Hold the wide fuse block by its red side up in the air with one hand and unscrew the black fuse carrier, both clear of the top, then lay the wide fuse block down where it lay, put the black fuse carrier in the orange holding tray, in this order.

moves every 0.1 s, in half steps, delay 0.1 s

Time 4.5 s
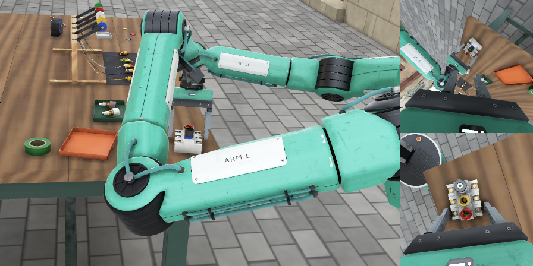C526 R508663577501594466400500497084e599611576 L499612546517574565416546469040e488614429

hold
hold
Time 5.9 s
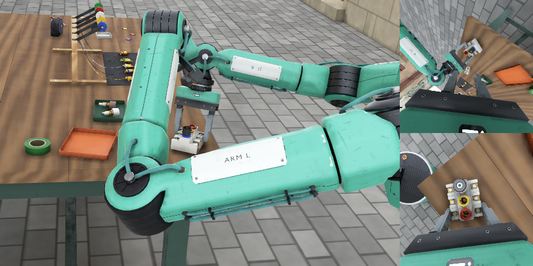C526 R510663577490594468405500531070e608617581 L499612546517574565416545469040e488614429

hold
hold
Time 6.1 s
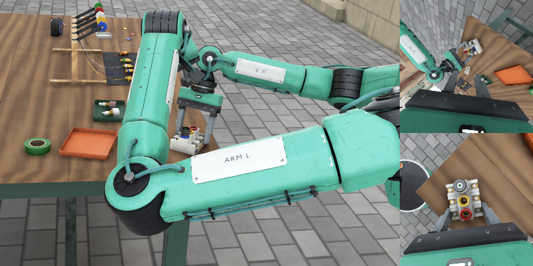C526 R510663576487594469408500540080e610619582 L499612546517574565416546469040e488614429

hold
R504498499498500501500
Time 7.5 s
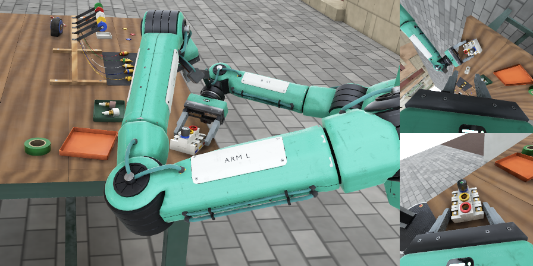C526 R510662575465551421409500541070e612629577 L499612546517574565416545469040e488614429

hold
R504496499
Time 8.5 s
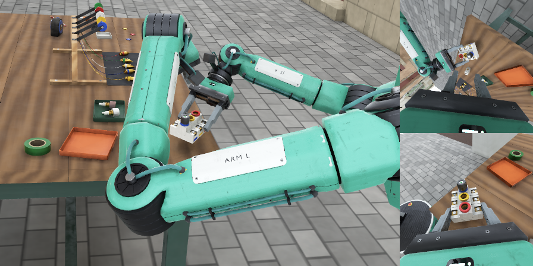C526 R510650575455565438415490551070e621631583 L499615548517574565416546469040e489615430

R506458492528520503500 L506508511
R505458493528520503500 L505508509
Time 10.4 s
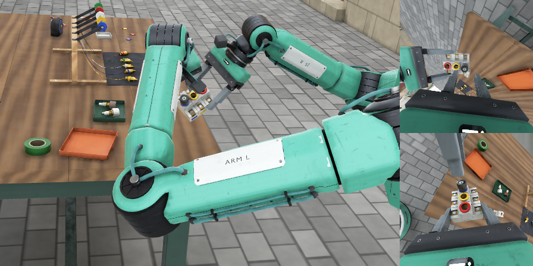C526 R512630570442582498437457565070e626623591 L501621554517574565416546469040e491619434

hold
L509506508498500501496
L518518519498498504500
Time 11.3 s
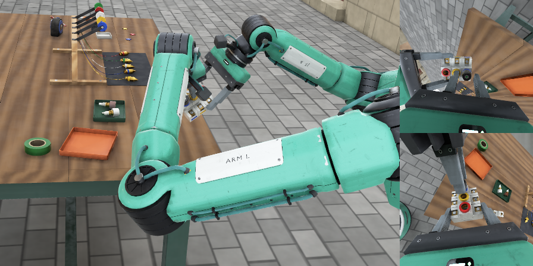C526 R512630571442582498437457565070e626623590 L504628560515575564416544468036e493621439

L502498499500500500476
hold
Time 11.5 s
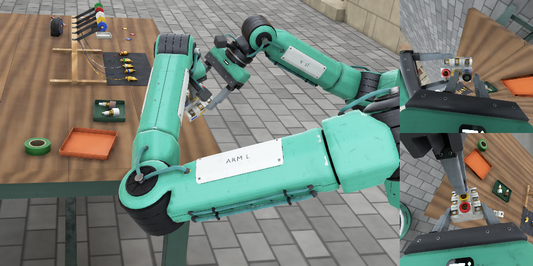C526 R512630571442582498437457565070e626623590 L504628560515575564416544468036e493621439

hold
L503496500
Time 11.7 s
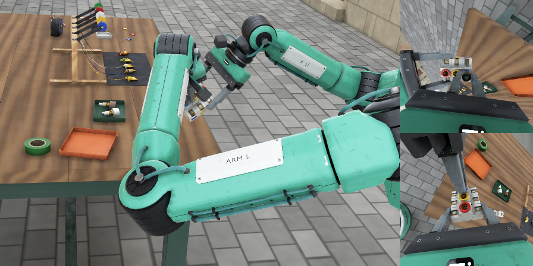C526 R512630571442582498437457565070e626623591 L504628560515575564416544468022e493621439

L503496500499494496500
L503496500493464469500
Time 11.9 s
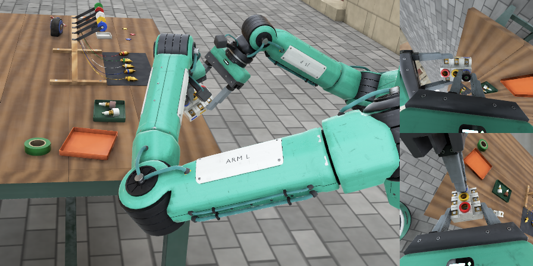C526 R512630571442582498437457565070e626623591 L504628560515575564416544468021e493621439

L503498500487434443500
L504498499485418432500e520530518
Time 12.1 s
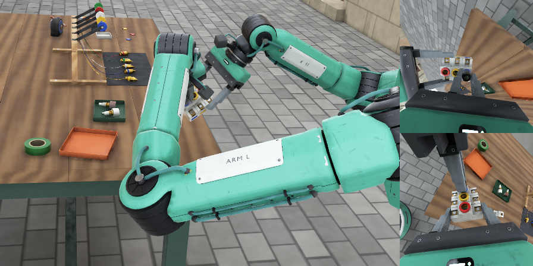C526 R512630570443582497436457564070e626623591 L504628560515575564431554452022e494623440

L504498499484416430500
L504498499484416427500
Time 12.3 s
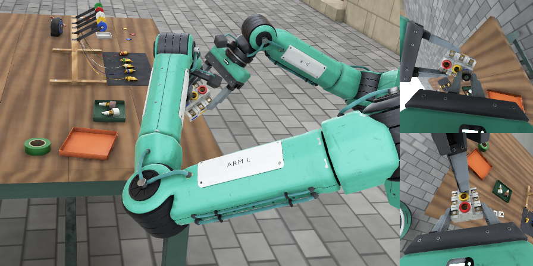C526 R512630571443582497436458564070e626623591 L504628560514575564464564432022e496626442

L504498499486416429500
L504498499486416429500e525532521
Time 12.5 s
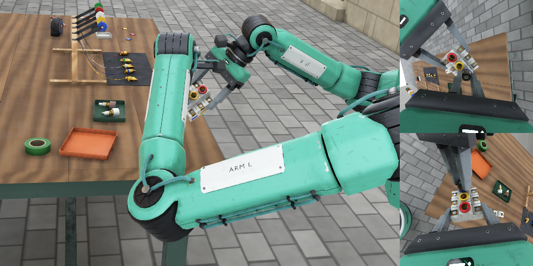C526 R512630571443582497436457564070e626623591 L503628560515575564494565424021e497628443

R502496499500502500500 L504498499484416427500
L506498501486416429500
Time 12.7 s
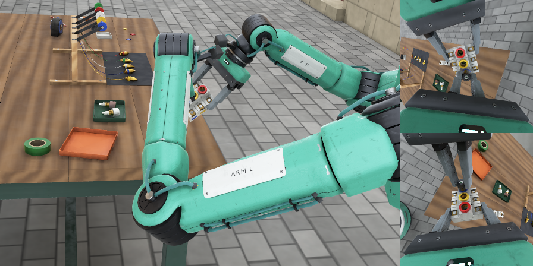C526 R512630570443582498437457564070e626623591 L503628560515575564545553428021e501632445

L506498501484416430500e532532526
L504498499486416429500
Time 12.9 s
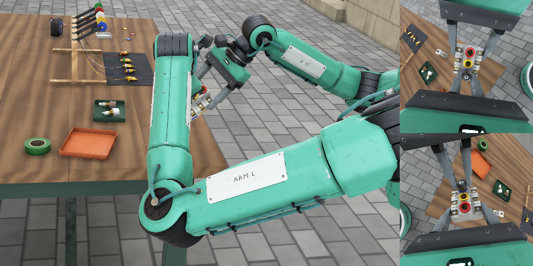C526 R512630571443582498437458565070e626623591 L503628560515575564577532444021e504635448

L506498501486416429500
L506498501484416430500e537530532
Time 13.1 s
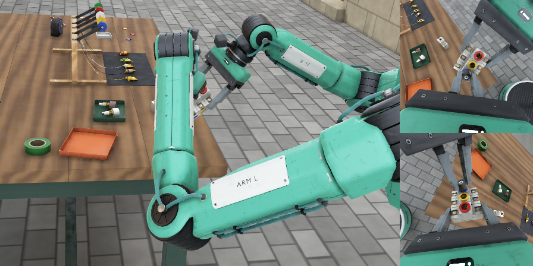C526 R512630571443582498437458565070e626623591 L503628560515575564595506471021e507639450

L506498501484416427500
L506498501486416429500
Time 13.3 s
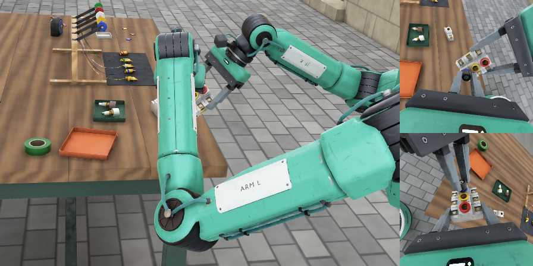C526 R512630571443582498437458565070e626623591 L503627560515575564598479502021e511642454

L506498501484418430500e546526537
L507498499484416430500
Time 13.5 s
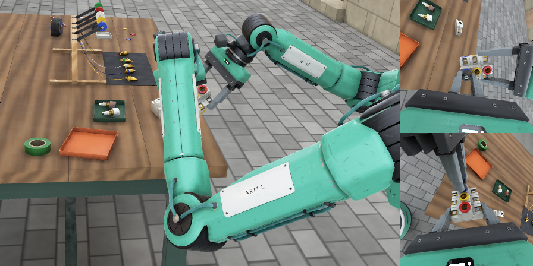C526 R512630571443582498437458565070e626623591 L503627560515575564584456533021e516645457

L506500501484416430500e535516530
L506500501484418430500e517508517
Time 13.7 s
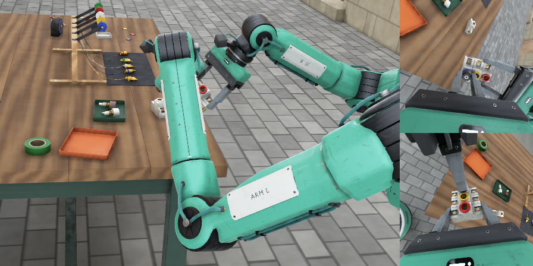C526 R512630571443582497436458565070e626623591 L503627560514575564555440558021e520647460

L504500499483416429500e505502509
L504498499483416429500e500498503
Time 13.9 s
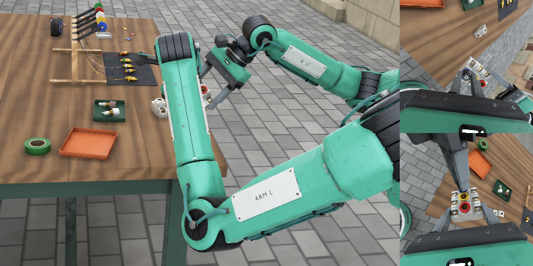C526 R512630571443582497437458565070e626623591 L503627560515575564527434570021e520647461

L504498499483416429500e498496501
L504498499483418429500e501498504
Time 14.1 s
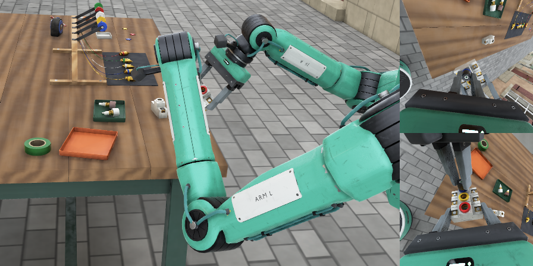C526 R512630571443582497436458565070e626623591 L503627560514575564486437576021e520647461

L504500499484418430500e501500504
L504498499483416429500e498498501
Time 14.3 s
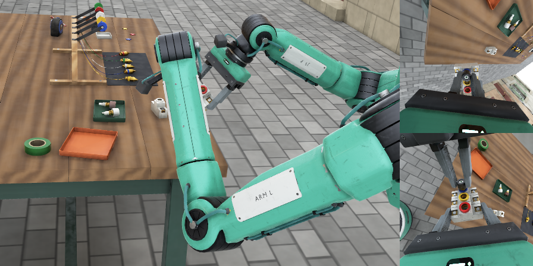C526 R512630571443582498437458565070e626623591 L503627560514575564439455566021e521647461

L506498498484422433500
L506498498491454458500e513504513
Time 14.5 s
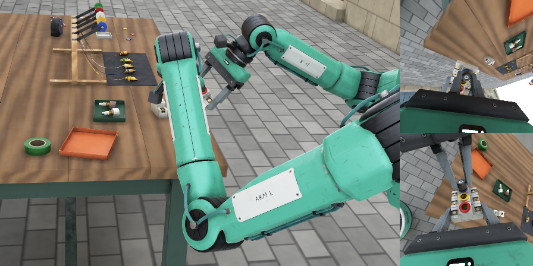C526 R512630570443582498436458565070e626623591 L503627560514575564413479544021e522647462

L506500501497484484500
hold
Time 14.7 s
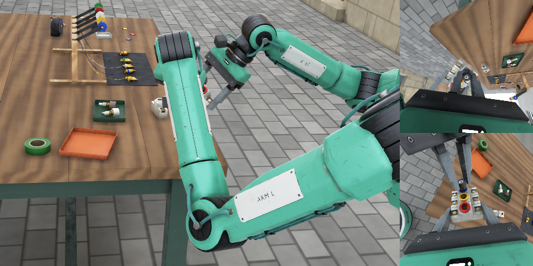C526 R512630570443582497436458564070e626623591 L503627560514575564406490533021e522648462

R499496498
L502498499500500500500
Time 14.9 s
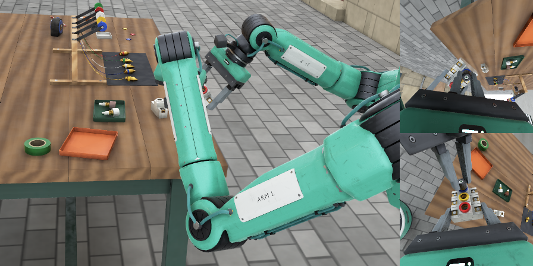C526 R512630571443582498436458565070e626623591 L503627560514575564405492531021e522648462

hold
hold
hold
L502498499500500500500
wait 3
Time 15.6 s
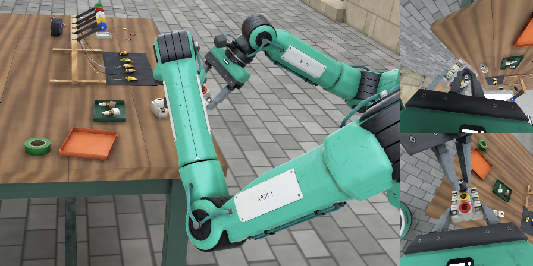C526 R512630571443582498437458565070e626623590 L503627560514575564405492531021e522648462

L503498497500500500511
hold
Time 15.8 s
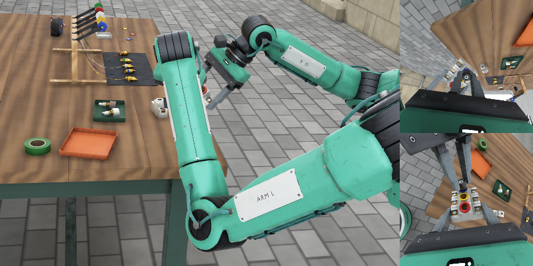C526 R512630571443582498437458565070e626623590 L503627560514575564405492531032e522648462

L502498499
L502498499504524520500
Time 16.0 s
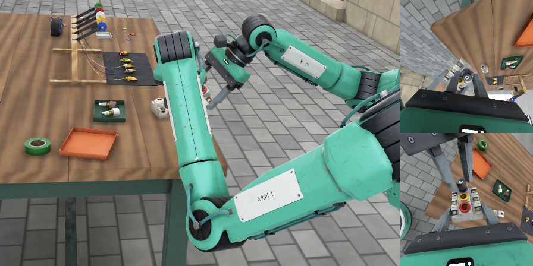C526 R512630571443582498437458565070e626623590 L503627560514575564405492531032e522648462

L504498499511558548500
L504498499515578565500
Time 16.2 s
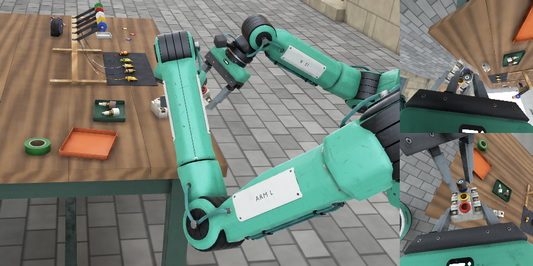C526 R512630571443582498437458565070e626623590 L503627560515575564416475549032e519646459

L503498497516584570500
L500498497516584570500
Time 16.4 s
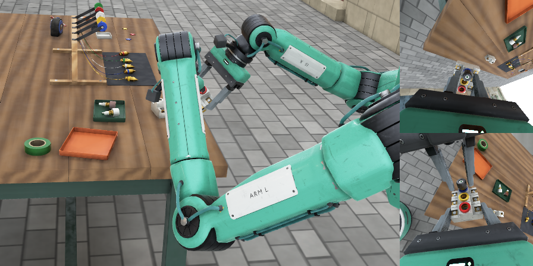C526 R512630571443582498437458565070e626623590 L504627560515576564445453569032e513643455

L500496497517584571500e464474472
L502496499516582570500
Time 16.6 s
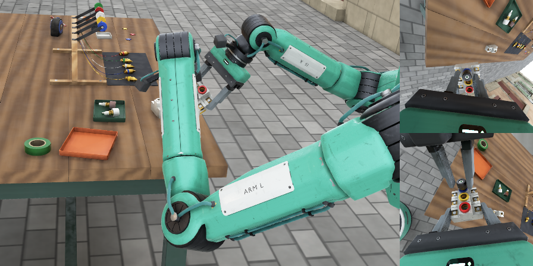C526 R512630571443582498437458565070e626623590 L504627560515576564483438577032e509640452

L502496499516584570500
L500498497516584570500
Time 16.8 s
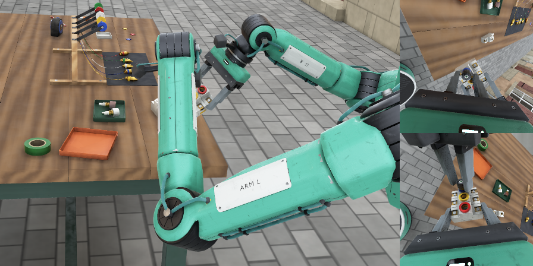C526 R512630571443582498437458565070e626623590 L504627560515576564524435572032e505637449

L500498497516584570500
L502496499516584570500
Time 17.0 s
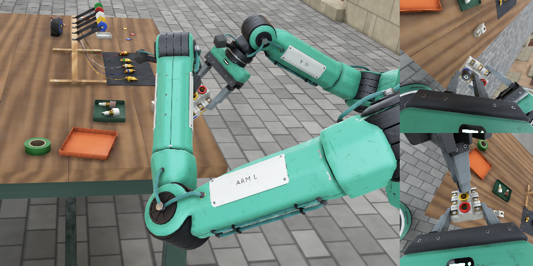C526 R512630571443582498437458565070e626623590 L504627560515576564552439560032e504635448

L502496499517584571500
L502498499517584571500e481478487
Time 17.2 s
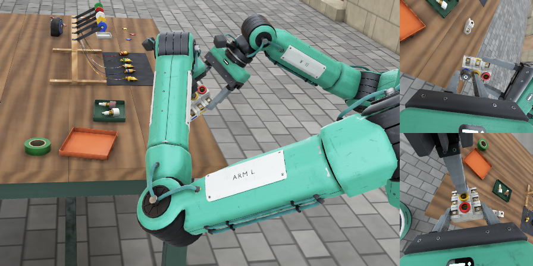C526 R512630571443582498437458565070e626623590 L504627560515575564587460528032e499630444

L502498499516582570500
L502498499516584570500
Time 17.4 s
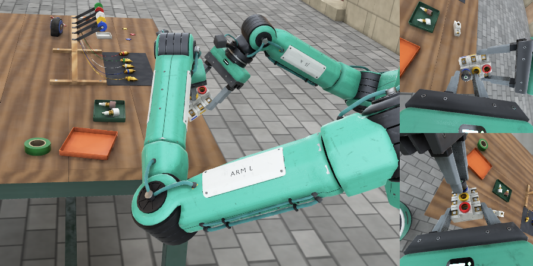C526 R512630571443582498437458565070e626623590 L504627560515575564597478504032e498629443

L502496499516584570500
L502496499514584571500
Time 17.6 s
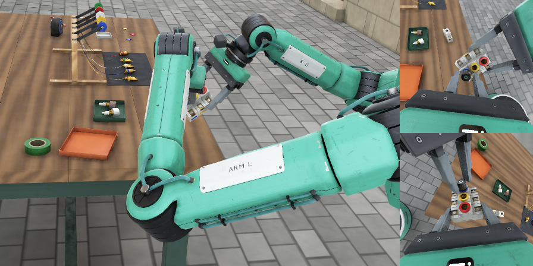C526 R512630571443582498437458565070e626623590 L504627560515575564596504473032e496626442

L502498499514584571500
L502498499516584570500
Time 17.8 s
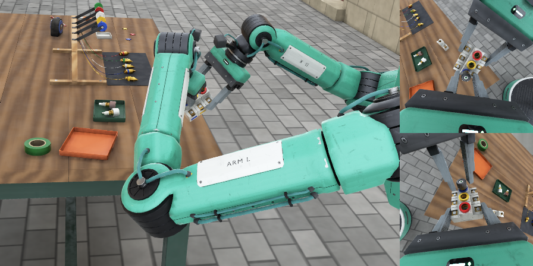C526 R512630571443582498437458565070e626623590 L504627560515575564579530446032e494623440

L502498499516584570500
L502496499516582570500
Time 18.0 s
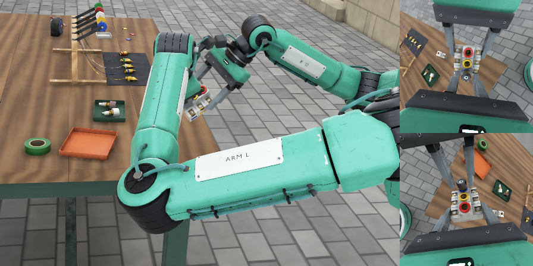C526 R512630571443582498437458565070e626623590 L503627560515575564548551429032e492620439

L503496500514584571500
L503498497514584571500
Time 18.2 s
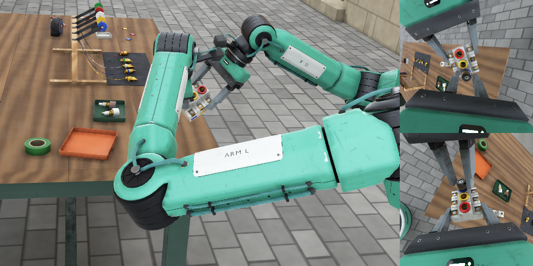C526 R512630570443582498437458565070e626623590 L504627560515575564498565424032e490616438

L502498499514584571500
L502498499514584571500
